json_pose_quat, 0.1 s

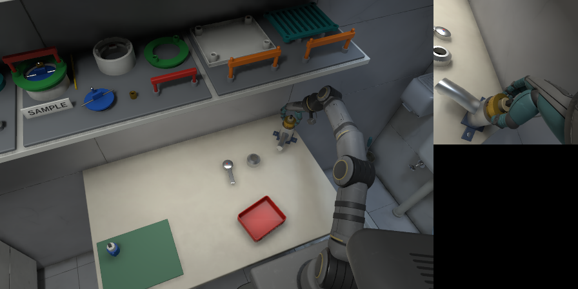R 629 -180 112, 0 -1 -100, 85 53 -1, 39, tips 12 12 104, 18 64 105, 3 63 105. Base. Camera -10 374 1053, 54 -21 -81, -34 -94 1
{"arm": {"position": [0.629, -0.180, 0.112], "rotation": [0.001, 0.485, 0.874, -0.006], "gripper": 0.039, "thumb": [0.012, 0.012, 0.104], "index": [0.018, 0.064, 0.105], "middle": [0.003, 0.063, 0.105]}, "base": [0.000, 0.000, 0.000]}

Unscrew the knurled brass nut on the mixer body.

{"arm": {"position": [0.627, -0.181, 0.112], "rotation": [-0.001, 0.431, 0.902, -0.001], "gripper": 0.024, "thumb": [0.015, 0.043, 0.096], "index": [0.017, 0.043, 0.099], "middle": [0.004, 0.052, 0.102]}}
